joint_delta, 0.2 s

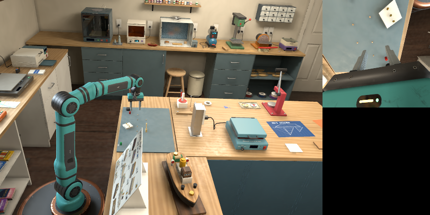R joints -48 1 97 -1 82 -53, 469 451 115, 0 -1 -100, -98 -19 0, 51. Base. Camera 537 -1240 1127, 6 86 -51, 100 -4 6

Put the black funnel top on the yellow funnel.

R438537481504480562500 B500500500
